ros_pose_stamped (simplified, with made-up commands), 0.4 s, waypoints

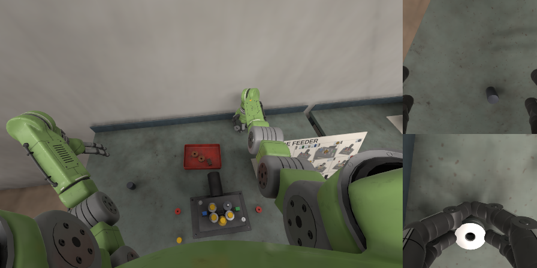R 619 -321 21, 0 0 -100, -96 -29 0, 0, tips 18 -4 146, 18 7 146, -18 23 147, -18 -23 146. L 419 423 206, 0 0 -100, 49 -87 0, 126, tips 18 74 147, 18 -74 147, -18 -74 147, -18 74 147. Base. Head -8 58. Camera 103 -10 825, 52 -7 -85, -14 -99 0
right_pose: {position: {x: 0.6186, y: -0.3211, z: 0.0213}, orientation: {x: -0.804, y: 0.594, z: -0.001, w: 0.001}}
right_gripper: {position: 0.0000}
right_thumb: {thumb_x: 0.0183, thumb_y: -0.0035, thumb_z: 0.1457}
right_index: {index_x: 0.0184, index_y: 0.0066, index_z: 0.1462}
right_middle: {middle_x: -0.0184, middle_y: 0.0234, middle_z: 0.1466}
right_ring: {ring_x: -0.0184, ring_y: -0.0233, ring_z: 0.1464}
left_pose: {position: {x: 0.4186, y: 0.4227, z: 0.2056}, orientation: {x: -0.968, y: -0.252, z: 0.000, w: 0.000}}
left_gripper: {position: 0.1261}
left_thumb: {thumb_x: 0.0184, thumb_y: 0.0740, thumb_z: 0.1466}
left_index: {index_x: 0.0184, index_y: -0.0741, index_z: 0.1465}
left_middle: {middle_x: -0.0184, middle_y: -0.0741, middle_z: 0.1465}
left_ring: {ring_x: -0.0184, ring_y: 0.0741, ring_z: 0.1465}
base: {forward: 0.0000, left: 0.0000, turn_left: 0.000}
head: {pan: -0.141, tilt: 1.012}

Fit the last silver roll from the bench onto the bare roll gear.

right_pose: {position: {x: 0.6140, y: -0.3136, z: 0.0599}, orientation: {x: -0.812, y: 0.584, z: -0.002, w: 0.001}}
right_thumb: {thumb_x: 0.0183, thumb_y: 0.0118, thumb_z: 0.1373}
right_index: {index_x: 0.0184, index_y: -0.0170, index_z: 0.1335}
right_middle: {middle_x: -0.0184, middle_y: -0.0022, middle_z: 0.1367}
right_ring: {ring_x: -0.0184, ring_y: 0.0020, ring_z: 0.1366}
left_pose: {position: {x: 0.4187, y: 0.4229, z: 0.2054}, orientation: {x: -0.968, y: -0.252, z: 0.000, w: 0.000}}
head: {pan: -0.143, tilt: 1.009}
